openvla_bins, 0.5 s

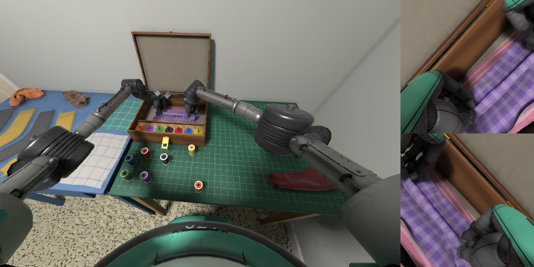R -62 -104 720, -3 68 73, -18 -72 67, 0, tips 15 39 125, 21 52 126, 4 50 125, -12 47 122, -28 49 109. L -217 -124 739, 1 69 72, -36 67 -64, 0, tips 16 -43 123, 21 -57 125, 5 -55 124, -13 -51 122, -28 -53 109. Base. Head 0 48. Camera 549, 0 -61 -79

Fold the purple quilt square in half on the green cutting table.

129 119 127 132 128 128 0 128 128 128 128 128 128 128 128 128 128 128 128 128 128 128 128 117 126 133 128 128 0 128 128 128 128 128 128 128 128 128 128 128 128 128 128 128 128 128 128 128 128
